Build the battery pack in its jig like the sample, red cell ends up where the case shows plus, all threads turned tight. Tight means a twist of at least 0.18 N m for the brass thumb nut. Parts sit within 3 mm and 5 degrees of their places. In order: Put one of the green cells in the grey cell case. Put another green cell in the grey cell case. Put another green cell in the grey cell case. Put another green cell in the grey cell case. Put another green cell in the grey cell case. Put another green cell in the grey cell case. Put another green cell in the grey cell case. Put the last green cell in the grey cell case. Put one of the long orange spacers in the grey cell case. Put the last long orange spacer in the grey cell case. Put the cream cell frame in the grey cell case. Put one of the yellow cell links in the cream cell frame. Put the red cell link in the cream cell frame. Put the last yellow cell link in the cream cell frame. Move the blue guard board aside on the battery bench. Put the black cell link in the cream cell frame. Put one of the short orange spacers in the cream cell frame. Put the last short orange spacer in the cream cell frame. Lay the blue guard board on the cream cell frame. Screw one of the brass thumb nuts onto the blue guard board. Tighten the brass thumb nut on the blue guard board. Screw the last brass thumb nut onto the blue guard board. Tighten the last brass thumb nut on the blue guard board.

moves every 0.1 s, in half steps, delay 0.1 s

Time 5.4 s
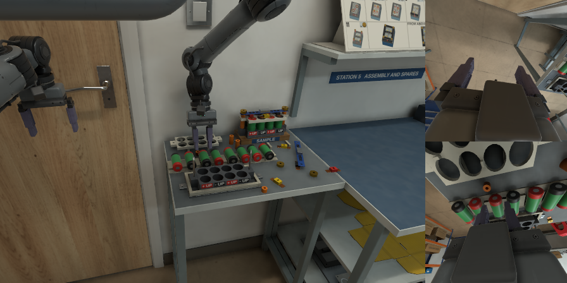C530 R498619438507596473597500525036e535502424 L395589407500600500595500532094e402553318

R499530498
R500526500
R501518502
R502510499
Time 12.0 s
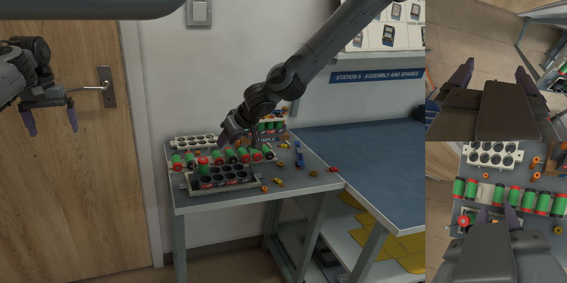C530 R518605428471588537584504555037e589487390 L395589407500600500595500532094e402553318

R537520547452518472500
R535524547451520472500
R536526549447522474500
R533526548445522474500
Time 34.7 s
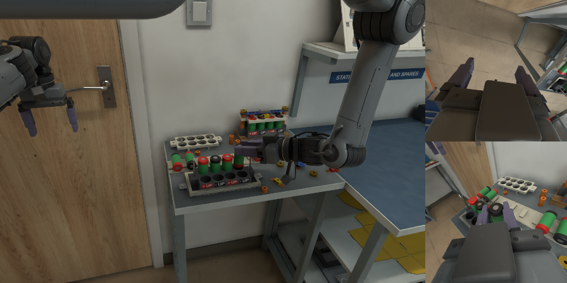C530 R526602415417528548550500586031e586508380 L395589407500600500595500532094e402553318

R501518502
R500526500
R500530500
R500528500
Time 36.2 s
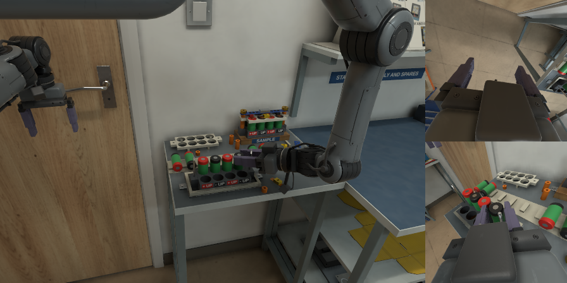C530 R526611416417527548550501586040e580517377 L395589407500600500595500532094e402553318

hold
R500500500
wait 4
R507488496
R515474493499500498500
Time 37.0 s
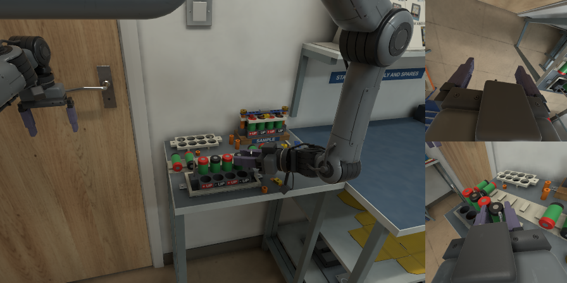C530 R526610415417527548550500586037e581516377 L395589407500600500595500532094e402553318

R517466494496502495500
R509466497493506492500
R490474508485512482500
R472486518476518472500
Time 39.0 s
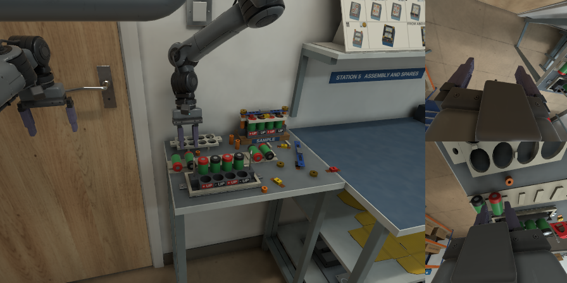C530 R486617435507596474597500526037e531506423 L395589407500600500595500532094e402553318

R500504500
hold
hold
hold
R501510502
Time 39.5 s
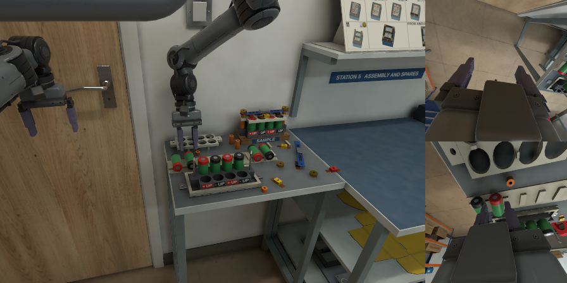C530 R486617435507596473597500526037e530506423 L395589407500600500595500532094e402553318

R501520502
R499528498
R499530498
R500526500
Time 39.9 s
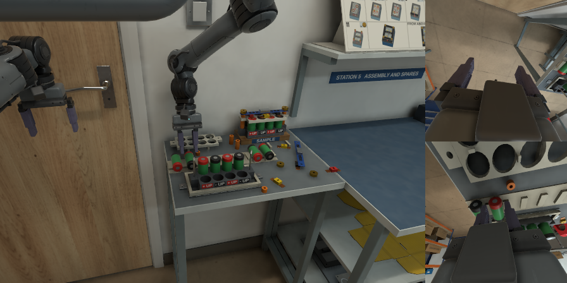C530 R486622435507596473597500526037e527509422 L395589407500600500595500532094e402553318

R501518502
R500510500
hold
hold
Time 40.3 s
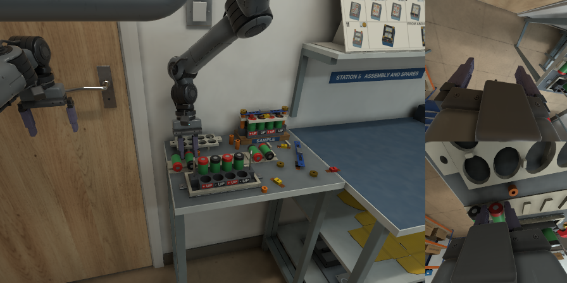C530 R486625435507596473597500526037e526511421 L395589407500600500595500532094e402553318

R503500501500500500463
hold
R500500500
hold
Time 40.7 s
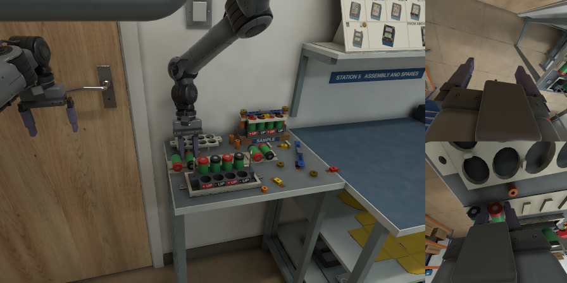C530 R486626435507596473597500526037e526511421 L395589407500600500595500532094e402553318

hold
hold
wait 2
R501478497505498503500e527480506
R504458492510496505500
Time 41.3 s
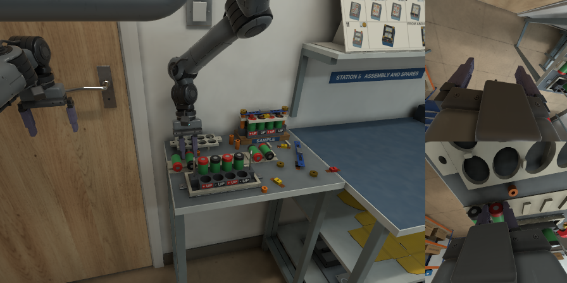C530 R486625435507596474596500526031e528509422 L395589407500600500595500532094e402553318

R511444483520490510500e597474493
R514434474530484515500e626484472
R518424471536480519500e632476459
R517418469541476522500e626460453
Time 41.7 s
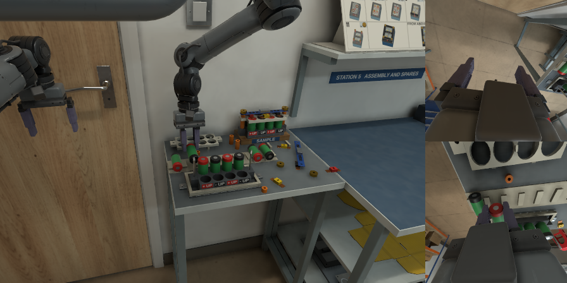C530 R488612431500600493594502535031e553504417 L395589407500600500595500532094e402553318

R515416463544476525500e621450444
R514422459544476525500
R511436458541476526500
R509450463534478526500e596470404
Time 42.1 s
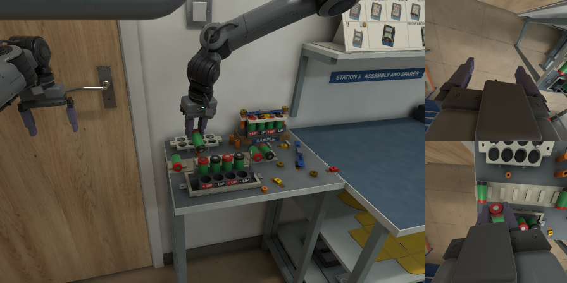C530 R492594423480595525585504553031e578493402 L395589407500600500595500532094e402553318

R510460467532480525500e577478404
R511470469530482526500e555480420
R511478471531482528500e538484438
R511484469533480529500
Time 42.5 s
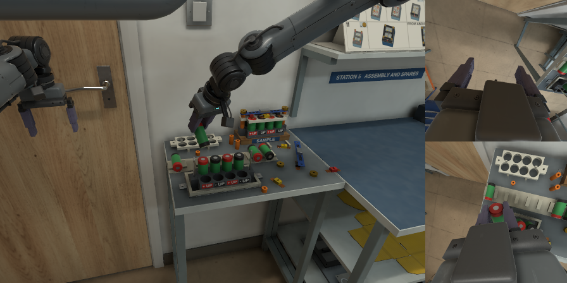C530 R495586416459581542575505565031e592489384 L395589406500600500595500532094e402553318

R512490460535478535500
R516498454537476540500
R517506452538474542500
R514512453536476538500
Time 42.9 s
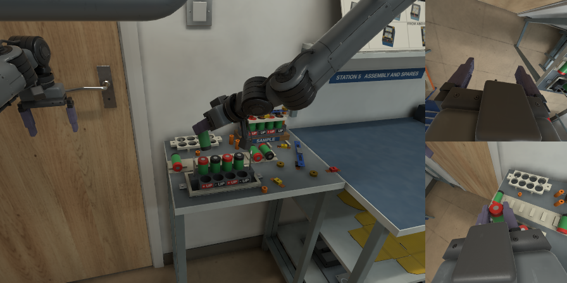C530 R498584407432553550562504579031e593492379 L395589407500600500595500532094e402553318

R511526463527482531500
R507542472518488521500
R504556486510494511500
R501564496503498503500
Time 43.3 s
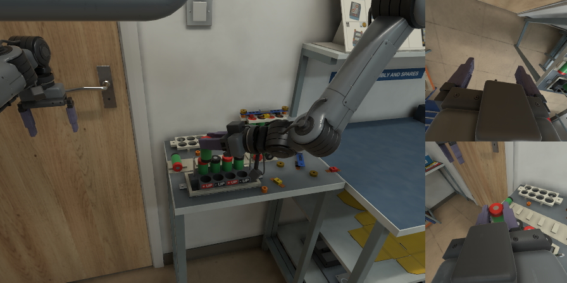C530 R501592399417528549551500586031e588506376 L395589407500600500595500532094e402553318

R498552501
R500536500
R500518500500500500500
hold
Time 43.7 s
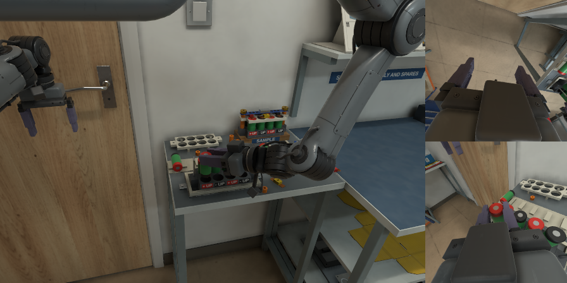C530 R501602399417528548550500586031e585513375 L395589407500600500595500532094e402553318

hold
R501500502
R503508501
R501518502
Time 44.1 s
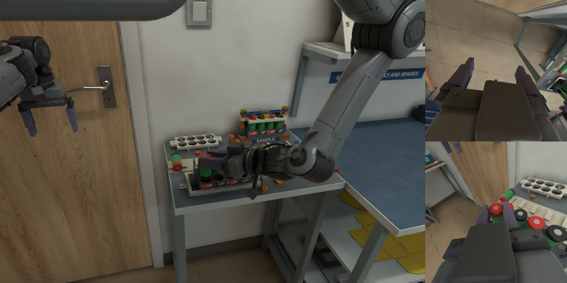C530 R501603399417527548550500587031e584514375 L395589407500600500595500532094e402553318

R500526500
R500530500e481524500
R499530498
R500524500
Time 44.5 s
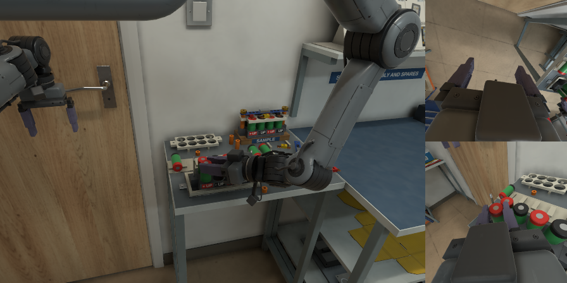C530 R501609399417527548550500587031e581519374 L395589407500600500595500532094e402553318

R502514499
hold
hold
R500502500499500498510
R500502500499500498506
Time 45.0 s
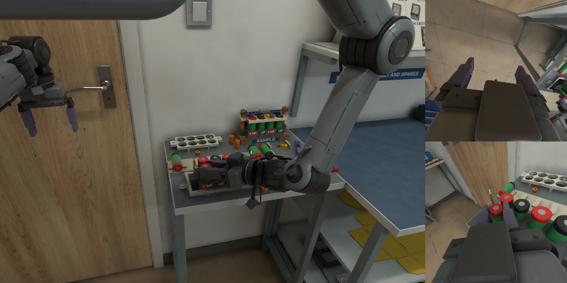C530 R501611399417527548550500587031e580520374 L395589407500600500595500532094e402553318

hold
hold
hold
hold
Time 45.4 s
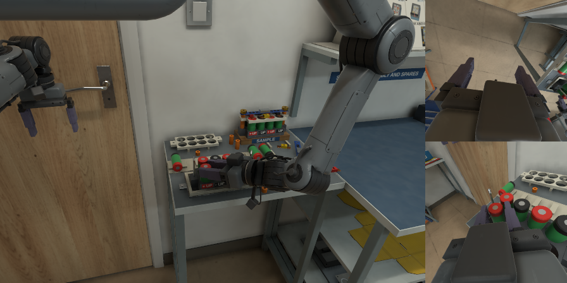C530 R501611399417528548550500587037e580520374 L395589407500600500595500532094e402553318

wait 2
R507488496
R515474493
R517464494496502495500
R513458500492506490500
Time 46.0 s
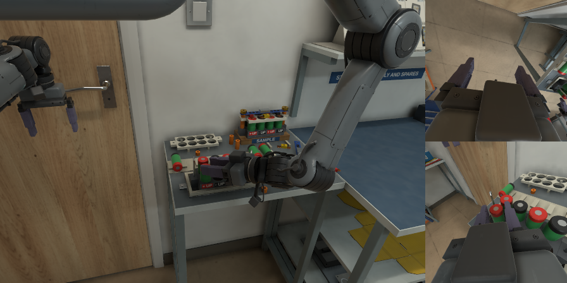C530 R503606398418530548551500586037e584515375 L395589407500600500595500532094e402553318

R499456515483512482500
R485460530476518474500
R471462544469522466500
R464466548463524460500
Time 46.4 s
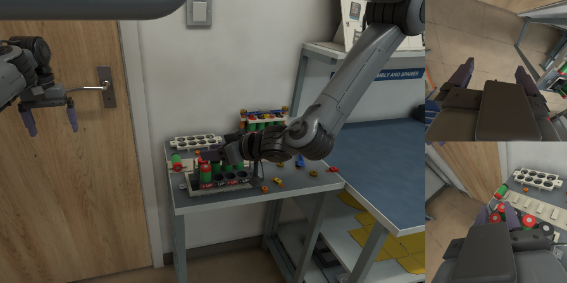C530 R500597404432553551562504578037e590500379 L395589407500600500595500532094e402553318

R462474544461524460500
R465482539462522464500
R472492535466520469500e476496548
R476502529470518474500e465504558
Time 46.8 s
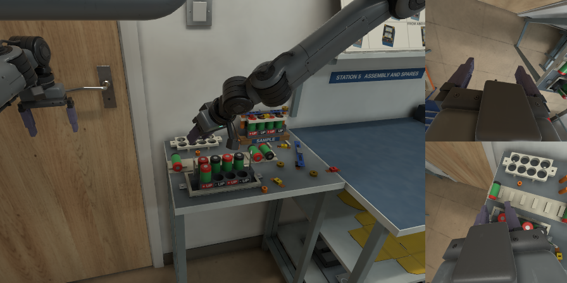C530 R492593413459581542576505565037e588495387 L395589407500600500595500532094e402553318

R479510526471516478500e451510567
R479514526471514478500e436514579
R478522529469516477500e413518593
R475530532464518476500e396524590
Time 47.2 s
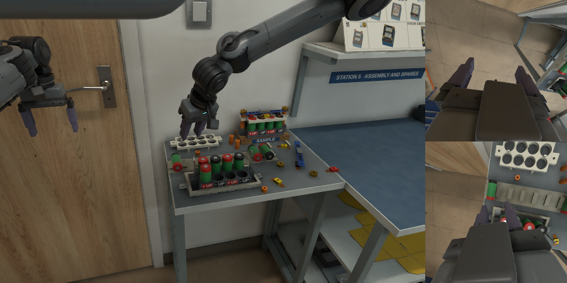C530 R487595419477593527584505554037e574498404 L395589407500600500595500532094e402553318

R471540533460520476500e385528579
R467554532453524474500
R463560534451526474500
R463558527454524477500e364526542
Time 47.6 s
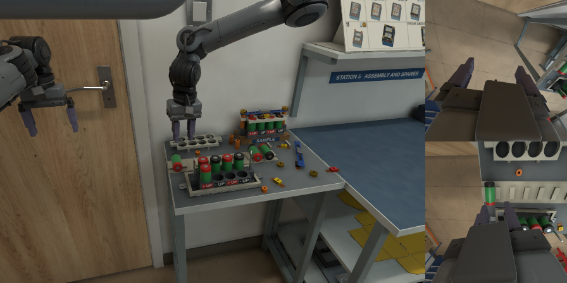C530 R480606428497600497593504537037e548505418 L395589407500600500595500532094e402553318

R468552524459520480500e362510536
R477544520470514485500e389502521
R487538513485508492500e425506509
R497526505494504496500e465510497
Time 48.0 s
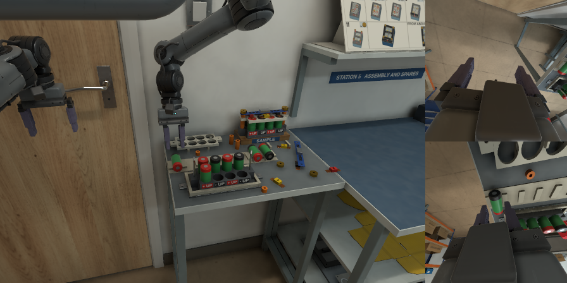C530 R474616432507596474596500526037e523507423 L395589407500600500595500532094e402553318

R503512501e490506497
hold
hold
R500510500
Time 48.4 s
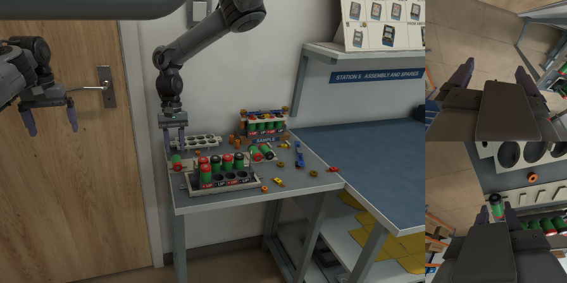C530 R475617432507596473597500526037e522508423 L395589407500600500595500532094e402553318

R500520500
R499526498500498500500
R498528501
R498526501
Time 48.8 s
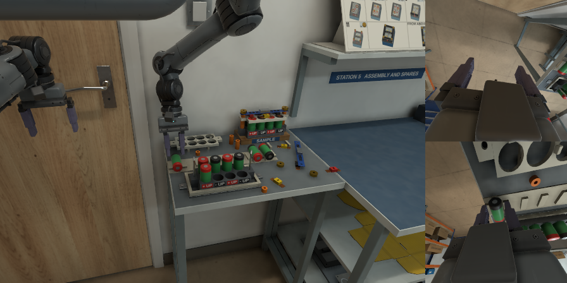C530 R474623432508596473596500526037e519511421 L395589407500600500595500532094e402553318

R500520500
R500510500
hold
hold
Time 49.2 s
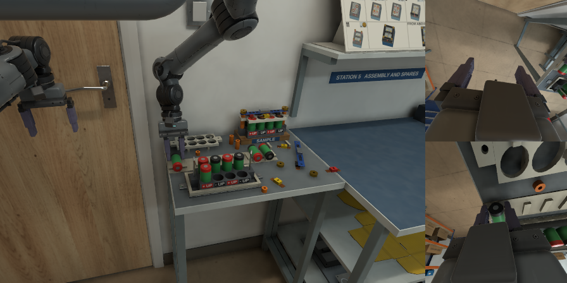C530 R474625432508596473596500526037e517512421 L395589407500600500595500532094e402553318

R500500500500500500463
hold
hold
hold
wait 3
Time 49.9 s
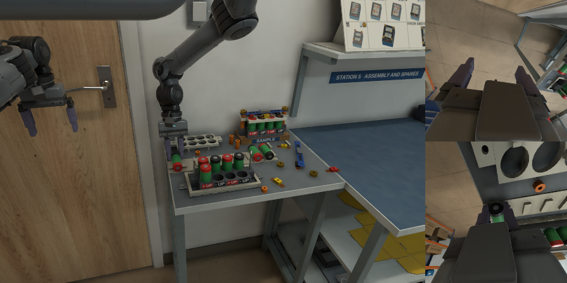C530 R474625432508596473596500526031e517512421 L395589407500600500595500532094e402553318

hold
R503480497505498503500
R510458492510494505500
R521444489518490511500e598476503
R528438482528486514500e625484483
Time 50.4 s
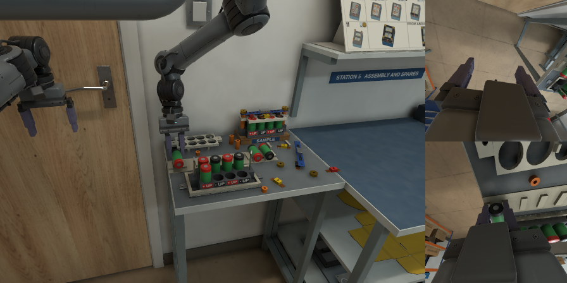C530 R476618431504598482595501531031e530508422 L395589407500600500595500532094e402553318

R535430478536482518500e634480471
R538422474539478521500
R537418471542476524500
R538420468543476526500
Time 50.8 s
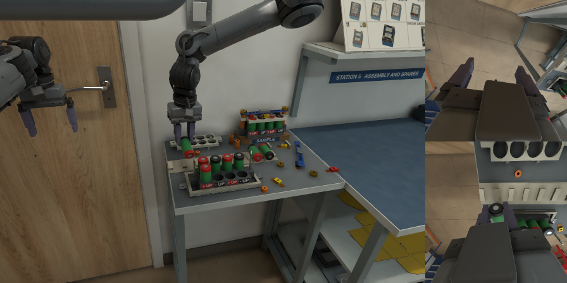C530 R485601426490599512589504546031e560501413 L395589407500600500595500532094e402553318

R535432465540478524500
R529450467534480524500e610462406
R525460473529482524500e593468401
R527470474529482524500e574468407
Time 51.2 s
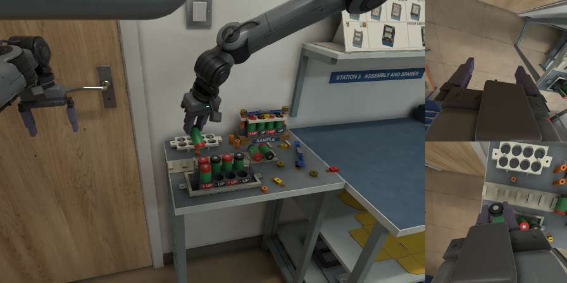C530 R492589419469589535580505560031e585492394 L395589407500600500595500532094e402553318

R528478476530482526500e553470425
R530480475531482528500e536472444
R532486470534480533500e526482453
R538496464539476540500
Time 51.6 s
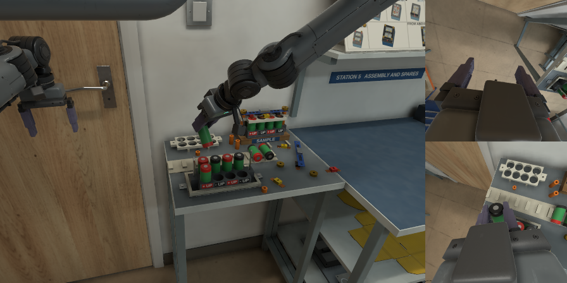C530 R499584413447570547570505571031e594486380 L395589407500600500595500532094e402553318

R543504458539474542500
R540508457538474542500
R533522461531478534500
R526536470523484524500
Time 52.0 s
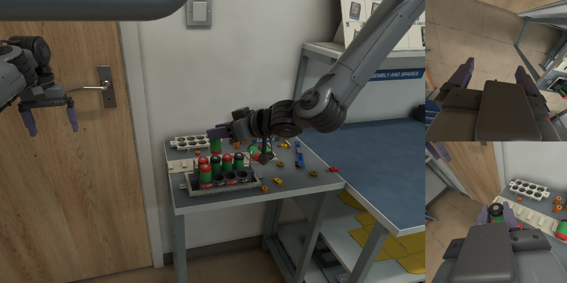C530 R508586404421537550554502584031e594493376 L395589407500600500595500532094e402553318

R513552483514492516500
R504566492
R499558498501500502500
R500542500
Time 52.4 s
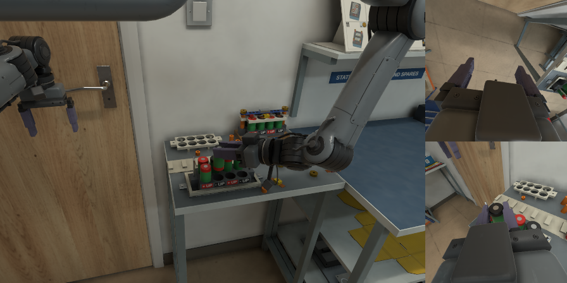C530 R510599402417527549551500586031e588508374 L395589406500600500595500532094e402553318

R503524501
hold
hold
R498508501
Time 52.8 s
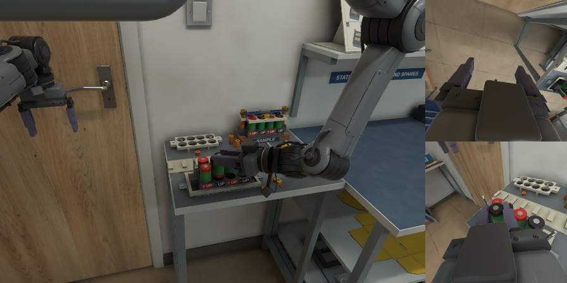C530 R510602402417528549551500586031e587510373 L395589407500600500595500532094e402553318

R498520501
R498526501
R500530500
R500530500
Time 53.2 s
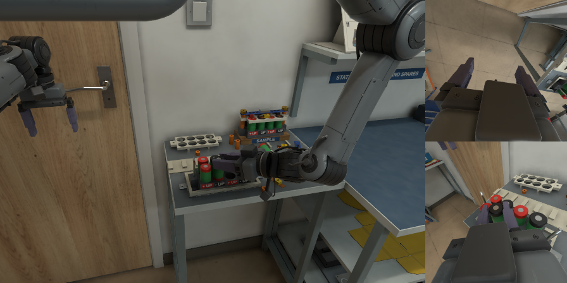C530 R510608402417527549551500586031e585515372 L395589407500600500595500532094e402553318

R500524500
R500512500
hold
hold
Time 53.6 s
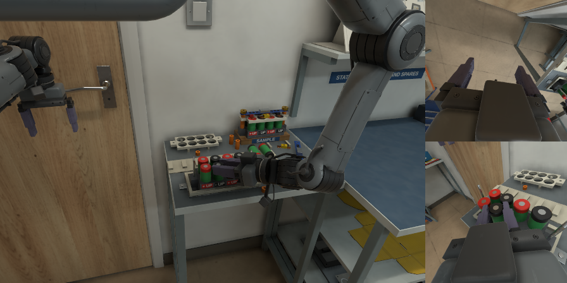C530 R510611402417527549551500586031e583518371 L395589407500600500595500532094e402553318

R500502500500500500510
R500502500500500500506
hold
hold
hold
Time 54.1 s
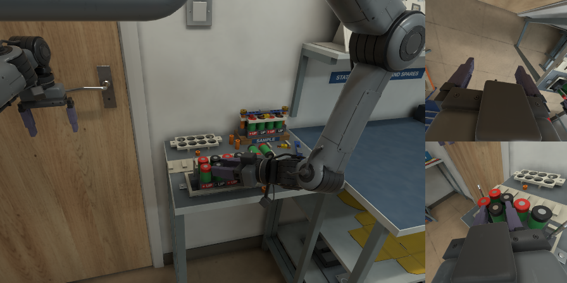C530 R510611402417527549551500586037e583518371 L395589407500600500595500532094e402553318

hold
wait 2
R508488497499498498500
R513478496499496496500
R521470499501486489500
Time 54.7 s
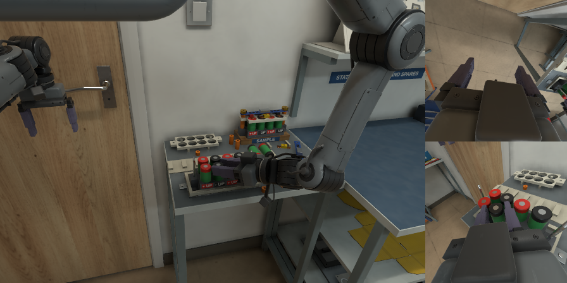C530 R511609401417528548550500587037e585514372 L395589407500600500595500532094e402553318

R522468503502474480500
R523470511502464470500
R520474516502456463500
R523476518502450461500
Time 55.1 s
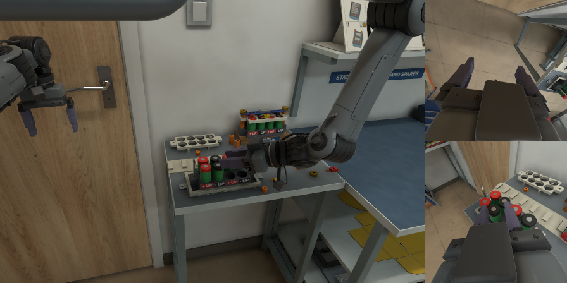C530 R515603403415543530529491595037e592495379 L395589407500600500595500532094e402553318

R525476517501448460500
R525476519503450459500
R528476520503450459500
R528476520501448460500
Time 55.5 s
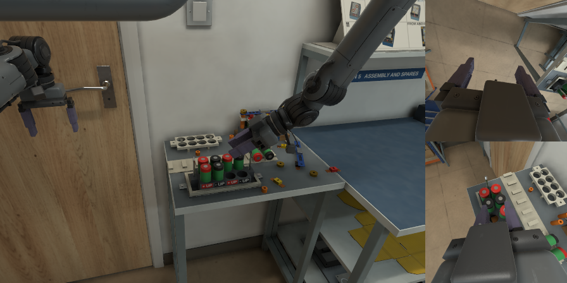C530 R521597407426567501489486598037e595479380 L395589407500600500595500532094e402553318

R531478523504448461500
R532484525509450463500
R530492526513452464500
R529502528519452468500
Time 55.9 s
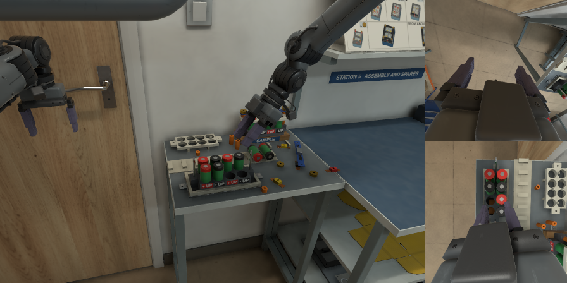C530 R528593412452586482450490586037e594479384 L395589407500600500595500532094e402553318

R528510533522450471500
R527520535528452476500e485512524
R525528536533452480500e491504516
R527534535537452483500
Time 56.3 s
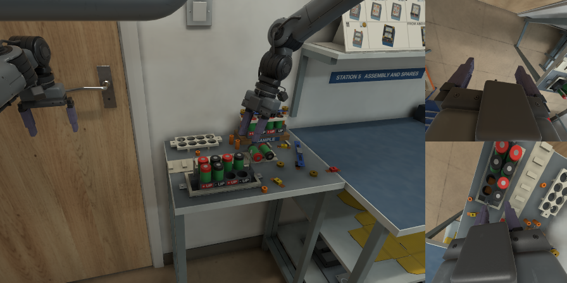C530 R534596419477596487420489559037e591481389 L395589407500600500595500532094e402553318

R525536536537452485500
R525538536537452485500
R524536538540450487500
R523536537540450487500
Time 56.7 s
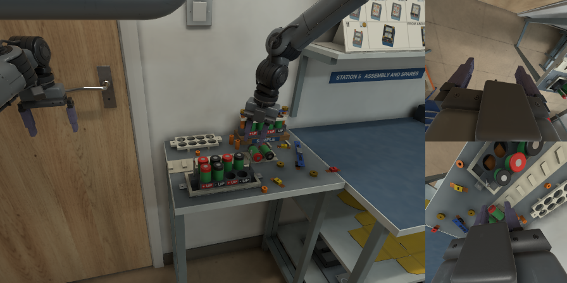C530 R539604427489599509403487522037e591483389 L395589407500600500595500532094e402553318

R523534537538452487500
R520536535537454490500
R517536532533460491500
R511534520523474492500
